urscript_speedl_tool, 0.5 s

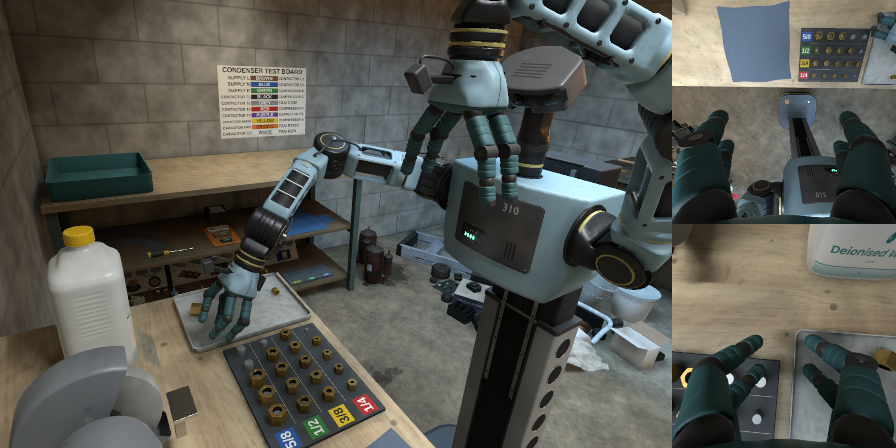R -214 510 671, -41 86 -31, -59 1 81, 42, tips 19 -29 131, 19 29 131, -19 29 131, -19 -29 131. L 152 129 478, 0 100 0, -52 0 86, 112, tips 19 66 131, 19 -66 131, -19 -66 131, -19 66 131. Base. Camera 581, 2 38 92, 100 -5 0

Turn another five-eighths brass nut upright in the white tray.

speedl(in_tool([0.023, 0.207, 0.018, -0.31, -0.23, 0.62]), a=5) # right
rq_move(158) # right
set_thumb([0.000, 0.000, 0.000]) # right
set_index([0.000, 0.000, 0.000]) # right
set_middle([0.000, 0.000, 0.000]) # right
set_ring([0.000, 0.000, 0.000]) # right
speedl(in_tool([0.000, 0.000, 0.000, 0.00, 0.00, 0.00]), a=5) # left
rq_move(0) # left
set_thumb([0.000, 0.000, 0.000]) # left
set_index([0.000, 0.000, 0.000]) # left
set_middle([0.000, 0.000, 0.000]) # left
set_ring([0.000, 0.000, 0.000]) # left
set_base([0.000, 0.000, 0.000])
